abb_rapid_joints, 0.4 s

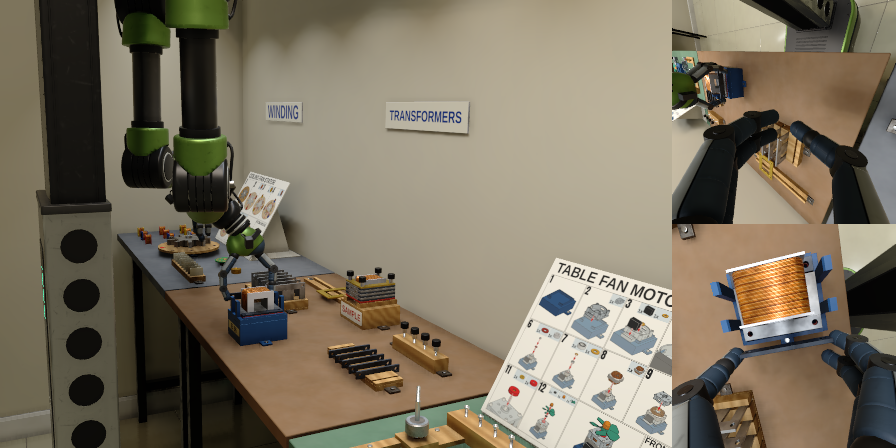R joints -72 -2 86 -44 -88 -105, 265 59 911, 0 -26 -97, -99 10 -3, 89, tips 0 -53 145, 12 56 146, -12 49 146. L joints 59 -10 108 0 -98 -149, 244 402 992, 0 -64 -77, 0 77 -64, 13, tips 0 16 145, 12 -14 146, -12 -14 146. Torso joints 833. Base. Camera -216 -1375 1340, 44 88 -17, 90 -44 2
T_ROB_R: MoveAbsJ [-71.6,-1.8,85.6,-43.6,-88.4,-104.7], vmax, fine, tool0;
T_ROB_R: g_MoveTo 88.8;
T_ROB_R: Set_thumb [0.0,-53.1,145.1];
T_ROB_R: Set_index [11.5,56.3,146.0];
T_ROB_R: Set_middle [-11.5,49.4,146.5];
T_ROB_L: MoveAbsJ [58.8,-10.2,108.1,0.0,-97.9,-148.8], vmax, fine, tool0;
T_ROB_L: g_MoveTo 12.5;
T_ROB_L: Set_thumb [0.0,15.6,145.0];
T_ROB_L: Set_index [11.5,-14.0,146.3];
T_ROB_L: Set_middle [-11.5,-14.2,146.5];
Set_torso [832.6];
Set_base [0.0,0.0,0.0];

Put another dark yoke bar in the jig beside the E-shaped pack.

T_ROB_R: MoveAbsJ [-71.0,-2.5,84.2,-43.7,-86.4,-103.7], vmax, fine, tool0;
T_ROB_R: g_MoveTo 84.7;
T_ROB_R: Set_thumb [0.0,-50.6,145.3];
T_ROB_R: Set_index [11.5,52.5,146.3];
T_ROB_R: Set_middle [-11.5,49.7,146.4];
T_ROB_L: g_MoveTo 12.8;
T_ROB_L: Set_thumb [0.0,14.9,145.1];
T_ROB_L: Set_index [11.5,-13.5,146.3];
T_ROB_L: Set_middle [-11.5,-14.5,146.6];
